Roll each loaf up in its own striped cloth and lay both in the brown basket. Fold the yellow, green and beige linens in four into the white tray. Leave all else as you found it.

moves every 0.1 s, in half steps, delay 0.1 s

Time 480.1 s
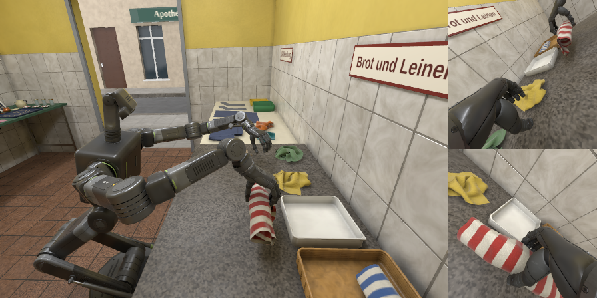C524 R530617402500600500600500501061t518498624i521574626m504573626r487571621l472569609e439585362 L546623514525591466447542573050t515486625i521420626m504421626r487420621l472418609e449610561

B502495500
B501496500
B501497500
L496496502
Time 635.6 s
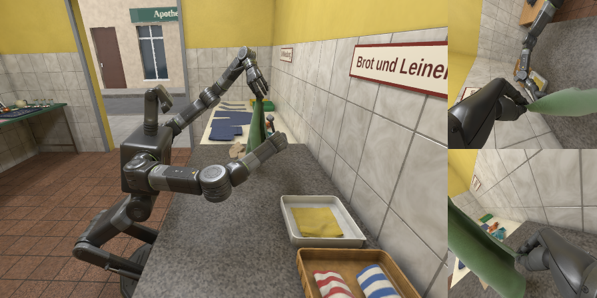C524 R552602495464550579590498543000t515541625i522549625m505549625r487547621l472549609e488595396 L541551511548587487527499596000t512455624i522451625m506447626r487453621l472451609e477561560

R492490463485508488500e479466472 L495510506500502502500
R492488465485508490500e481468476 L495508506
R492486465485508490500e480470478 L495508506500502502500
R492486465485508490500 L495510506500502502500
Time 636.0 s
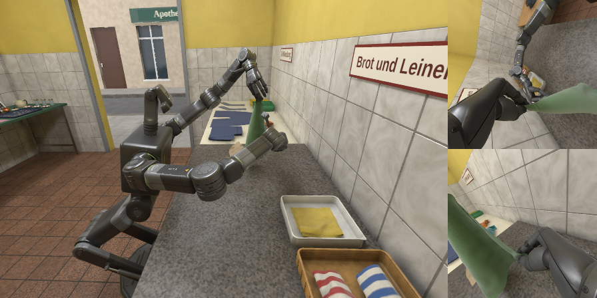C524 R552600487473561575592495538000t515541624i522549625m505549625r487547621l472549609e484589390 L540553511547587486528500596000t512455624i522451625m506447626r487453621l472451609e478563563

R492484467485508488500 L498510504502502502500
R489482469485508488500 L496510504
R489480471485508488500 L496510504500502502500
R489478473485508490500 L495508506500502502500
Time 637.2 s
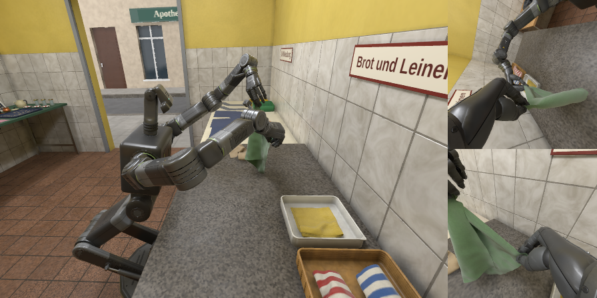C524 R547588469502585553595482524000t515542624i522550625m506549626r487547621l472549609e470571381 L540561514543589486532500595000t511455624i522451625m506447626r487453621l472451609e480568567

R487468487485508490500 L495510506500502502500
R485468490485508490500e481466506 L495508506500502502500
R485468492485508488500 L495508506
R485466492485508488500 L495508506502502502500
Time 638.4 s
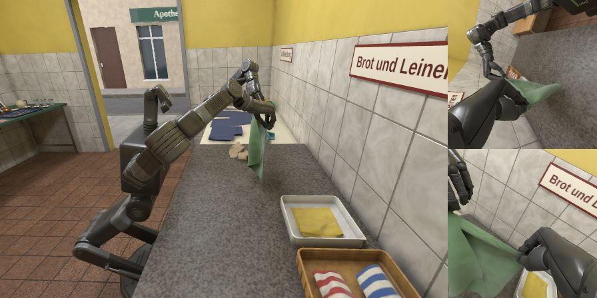C524 R541569463529593522593467516000t515542624i522550626m506550626r487547621l472549609e460555386 L538568516538591485536500593000t512454623i522451625m506447627r487453621l472451609e481573570

R496490502496502498500 L498500504500500500500
hold
hold
hold
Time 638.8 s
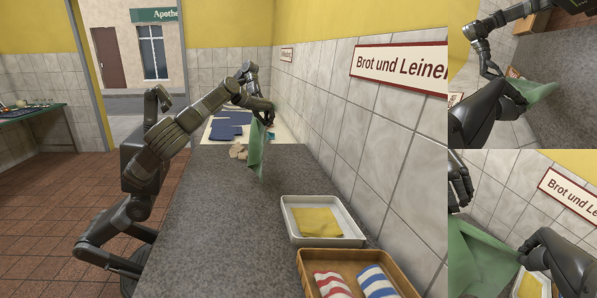C524 R541568464531593520593466515000t515542624i522550626m506550626r487547621l472549609e460554387 L538568516538591485536500593000t512454623i522451625m506447627r487453621l472451609e481573571

hold
hold
hold
hold
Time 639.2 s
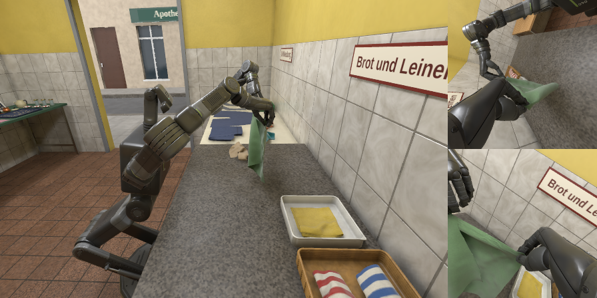C524 R540568464531593520593466515000t515542624i522550626m506550626r487547621l472549609e460554387 L538568516538591485536500593000t512454623i522451625m506447627r487453621l472451609e481573571

hold
hold
hold
R498492502500500498500 L500502504498496502500
R501484506498502496500 L502506504492490503500
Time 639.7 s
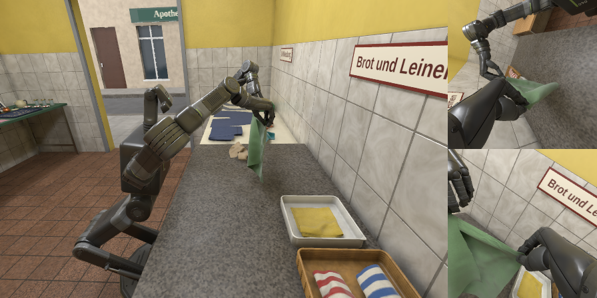C524 R541568464531593520593466515000t515542624i522550626m506550626r487547621l472549609e460553387 L538568516538591485536501593000t512454623i522451625m506447627r487453621l472451609e481573571

R503476512499502494500 L503510506487486505500
R504472517497502492500 L503514506485482506500
R504470517497504490500 L504514504483480506500
R502472514497504490500e496482520 L504514502483480506500
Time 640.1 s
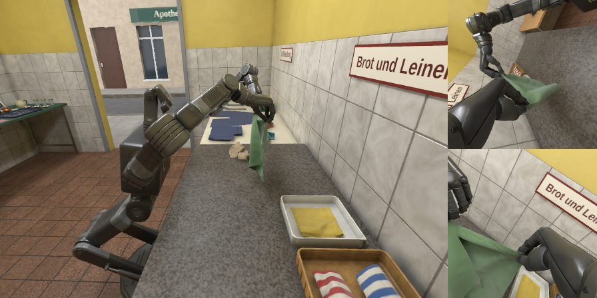C524 R542563466536592518591461514000t515542624i522550626m506550626r487547621l472549609e460551391 L539571517537591481525511596000t512454623i522451625m506447626r487453621l472451609e481579577

R503474512499502490500e496484518 L504514502483480506500
R503476510497502490500 L504516502483480508500
R503478508497504492500 L504516502483480508500
R503480508497504492500e509500511 L504514500483480508500e489524531
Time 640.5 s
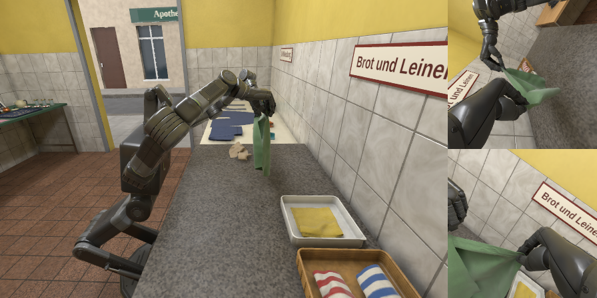C524 R543558469543589515588455513000t515542624i522550626m506550626r487547621l472549609e459548394 L541574517535590474510524597000t512454623i522451625m506447626r487453621l472451609e479586584

R503480506499502492500e513506507 L502514498483482508500
R504482504499502494500e513504509 L502516496483484510500
R504482502499502494500 L503514492483484512500
R504482504499502494500 L503514490483482512500
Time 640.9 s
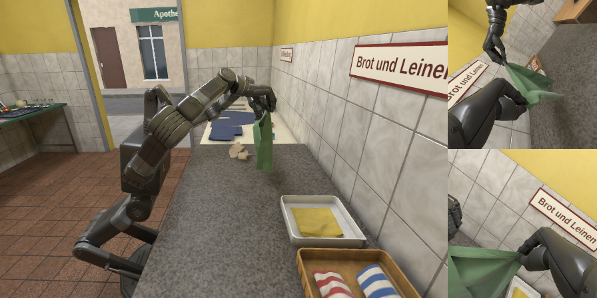C524 R545554470548587513586451512000t515542624i522550626m506550626r487547621l472549609e461548396 L542578516533589468495536593000t512454623i522451625m506447626r487453621l472451609e477590589

R502482504499502494500 L503516488485482510500
R502482504497504494500 L502516486485482510500
R502484502 L502514482483484512500
R502484502499502494500 L502514480483484512500
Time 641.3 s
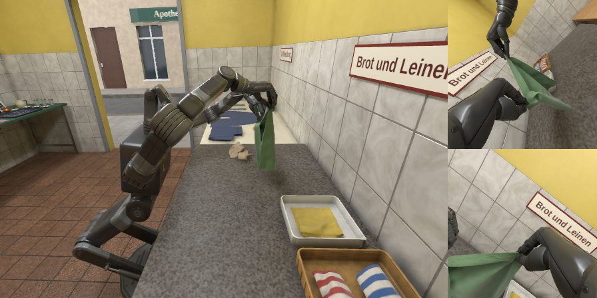C524 R546551471551585510585448511000t515542624i522550626m506550626r487547621l472549609e461547398 L543581513530587461480546586000t512454623i522451625m506447626r487453621l472451609e476595592

R500486502499502494500 L503516476485482510500
R500488502499502494500 L501516474485482510500
R500488500499502494500 L501514476485484510500
R500490500498502496500 L500512480485486510500
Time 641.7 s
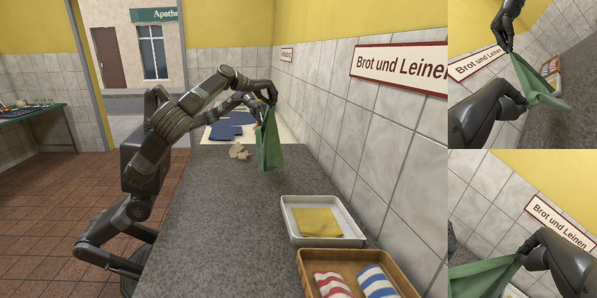C524 R547549472555583509583445510000t515542624i522550626m506550626r487547621l472549609e461546399 L543585508528584454465554577000t512454623i522451625m506447626r487453621l472451609e475598594

R500494500498502496500 L500508484489488507500
L499504488493492505500
L499502492
hold
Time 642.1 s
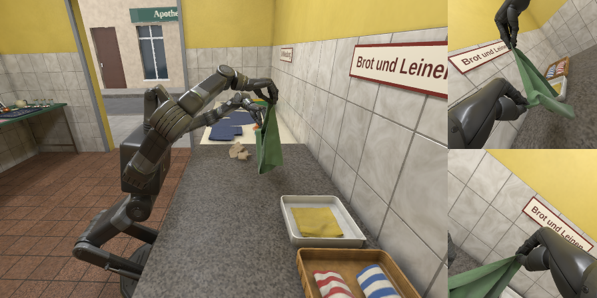C524 R547548472557582507581443510000t515542624i522550626m506550626r487547621l472549609e461545400 L544587505527582450457557570000t512454623i522451625m506447626r487453621l472451609e475600594

hold
hold
hold
hold
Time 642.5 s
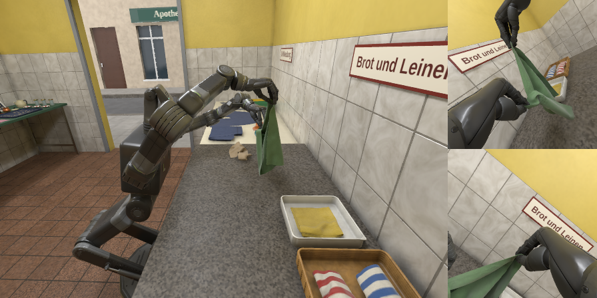C524 R547548472557582507581443510000t515542624i522550626m506550626r487547621l472549609e461545400 L544587505527582450457557570000t512454623i522451625m506447626r487453621l472451609e475600594

L498498496500498500500
hold
hold
hold
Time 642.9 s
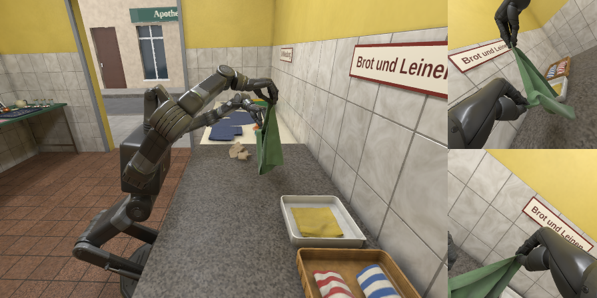C524 R547548472557582507581443510000t515542624i522550626m506550626r487547621l472549609e461545400 L544587505528582450456557570000t512454623i522451625m506447626r487453621l472451609e475599594

hold
Lt507473486i497516493m499510495r500498501l500498501
Lt504494496i498500499m499497498r499487502l498490502
Lt503520502i500481501m499482500r499478501l499479501
Lt504527501i500476500m500480499r500477500l501476499
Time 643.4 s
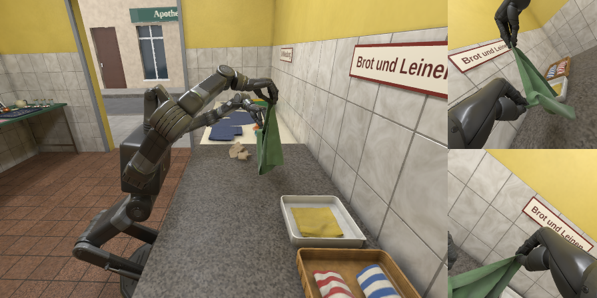C524 R547548472557582507581443510000t515542624i522550626m506550626r487547621l472549609e461545400 L544587505527582450456557570000t510455623i521450625m504444626r487445623l471445611e475599594

Lt506530501i500475499m500482499r501485499
Lt502515499i500486498m500491499r501491499l501490499
Lt500505500i500496500m500497500
Lt499499500l500498500
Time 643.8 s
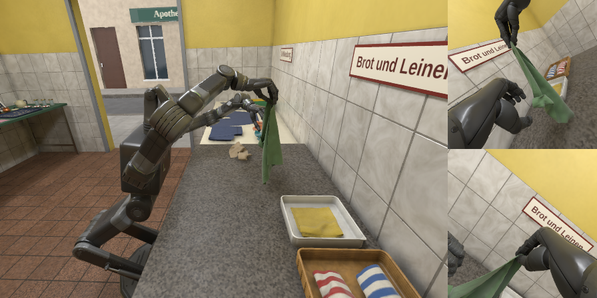C524 R547548472557582507581443510000t515542624i522550626m506550626r487547621l472549609e461545400 L544587505527582450456557570044t516483624i521424625m504424625r488425622l472423610e475599594

Li500501500
hold
hold
hold
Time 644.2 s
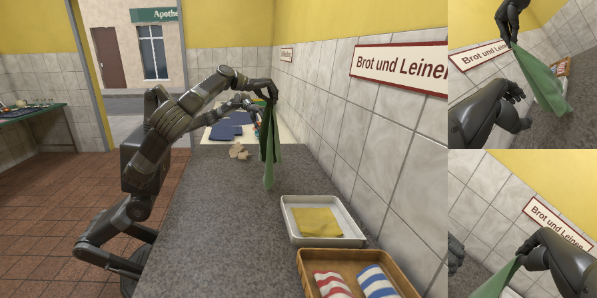C524 R547548472557582507581443510000t515542624i522550626m506550626r487547621l472549609e461545400 L544587505527582450456557570042t515482624i521425625m504425625r488424622l472422609e475599594

hold
hold
L498498500498500500500
L499498506496498502500
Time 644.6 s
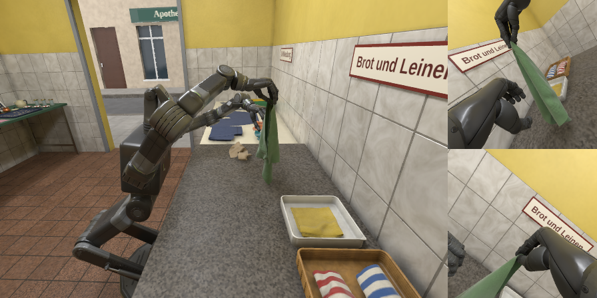C524 R547548472557582507581443510000t515542624i522550626m506550626r487547621l472549609e461545400 L544587505527582450456557570042t515482624i521425625m504425625r488424622l472422609e475600594

L500500516493494505500
L501502524489490509500e484504520
L503506530487488513500
L502506532484486514500
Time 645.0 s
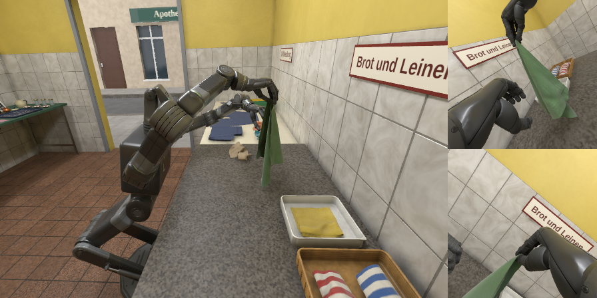C524 R547548472557582507581443510000t515542624i522550626m506550626r487547621l472549609e461546400 L545587508526580446450559563042t515482624i521425625m504425625r488424622l472422609e472601598

L501506530484486514500
L501506528485486512500
L501506526485486512500
L501508524485486512500
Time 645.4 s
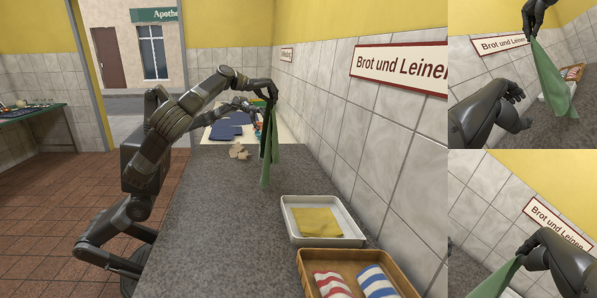C524 R547548472557582507581443510000t515542624i522550626m506550626r487547621l472549609e461546400 L545589515524576440438560550042t515482624i521425625m504425625r488424622l472422609e467603603

L502508522486486515500
L502506518488488517500
L502506516490488517500
L502508514490488519500
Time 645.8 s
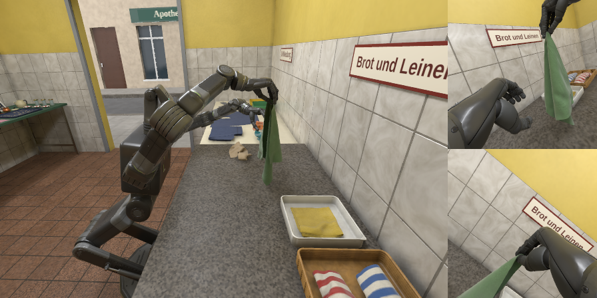C524 R547548472557582507581443510000t515542624i522550626m506550626r487547621l472549609e461546400 L546591520522572434427557538042t515482624i521425625m504425625r488424622l472422609e464604606

L502508514490488519500
L502508514492490519500
L502508514492490519500
L500508514492488519500
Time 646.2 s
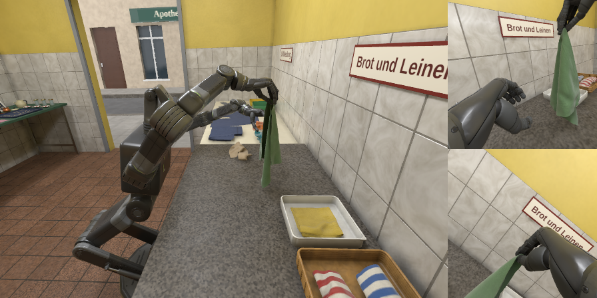C524 R547548472557582507581443510000t515542624i522550626m506550626r487547621l472549609e461546400 L547593523517570431417548528042t515482624i521425625m504425625r488424622l472422609e462604607

L500508514492488519500e491490507
R496496498 L501508512492490521500
L501510512492490521500
L501510510492488519500
